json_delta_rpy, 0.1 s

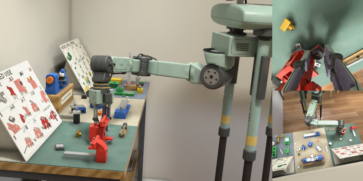R 720 99 844, 0 14 -99, -82 -57 -8, 29. Base. Camera 836 1540 1355, -17 -96 -24, -99 16 4

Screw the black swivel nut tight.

{"arm": {"rotation": {"roll": -0.2, "pitch": -1.7, "yaw": 11.9}}}
